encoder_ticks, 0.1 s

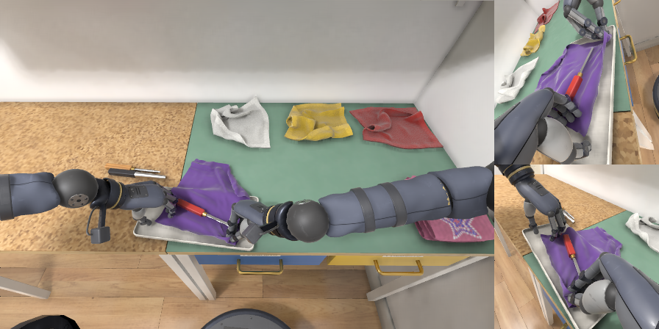R joints 73 31 -112 123 -157 41 -84, 342 61 843, -27 38 -88, 83 56 0, 0, tips 14 40 125, 21 50 125, 4 48 126, -13 47 122, -28 49 109. L joints 86 78 -123 123 72 -26 -9, 381 261 822, 0 4 -100, -55 83 4, 40, tips 16 -19 125, 21 -75 126, 4 -75 125, -13 -75 122, -27 -77 110. Torso joints 696. Base. Head 5 52. Camera 125 7 1400, 61 5 -79, 9 -100 0
2879,2397,775,3452,262,2510,1097,0,14,40,125,21,50,125,4,48,126,-13,47,122,-28,49,109,3030,2933,652,3445,2871,1754,1942,40,16,-19,125,21,-75,126,4,-75,125,-13,-75,122,-27,-77,110,696,0,0,2048,2104,2639

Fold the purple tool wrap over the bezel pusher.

2880,2396,775,3451,262,2510,1097,0,17,63,116,19,38,121,5,41,122,-13,48,122,-28,49,109,3024,2931,650,3442,2864,1760,1946,40,15,-19,125,21,-75,126,4,-75,125,-13,-75,122,-27,-77,110,696,0,0,2048,2104,2639
